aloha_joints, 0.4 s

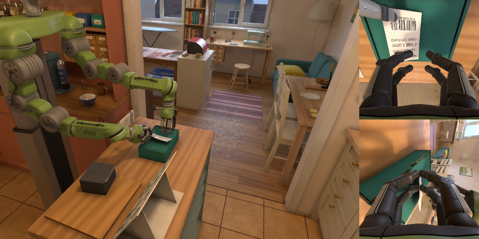R joints 4 -22 71 45 84 -92 -50, 557 -28 105, 31 80 -52, 19 48 86, 0, tips 18 -6 146, 18 7 146, -18 7 146, -18 -7 146. L joints -18 50 31 14 37 -115 -42, 666 11 125, 2 0 -100, 14 99 0, 26, tips 18 21 146, 18 -21 146, -18 -21 147, -18 21 146. Torso joints 805. Base. Camera 883 -1007 808, -13 85 -51, 98 17 3
[-0.314, 0.869, 0.533, 0.250, 0.654, -1.999, -0.735, 0.20, 0.018, 0.021, 0.146, 0.018, -0.021, 0.146, -0.018, -0.021, 0.147, -0.018, 0.021, 0.146, 0.077, -0.376, 1.235, 0.778, 1.474, -1.612, -0.878, 0.00, 0.018, -0.006, 0.146, 0.018, 0.007, 0.146, -0.018, 0.007, 0.146, -0.018, -0.007, 0.146, 0.805, 0.000, 0.000, 0.000]

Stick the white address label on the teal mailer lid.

[-0.369, 0.906, 0.433, 0.252, 0.607, -1.910, -0.725, 0.20, 0.018, 0.021, 0.146, 0.018, -0.021, 0.147, -0.018, -0.021, 0.146, -0.018, 0.022, 0.146, 0.076, -0.389, 1.245, 0.786, 1.464, -1.619, -0.867, 0.00, 0.018, -0.004, 0.145, 0.018, 0.004, 0.145, -0.018, 0.002, 0.145, -0.018, -0.003, 0.144, 0.805, 0.000, 0.000, 0.000]
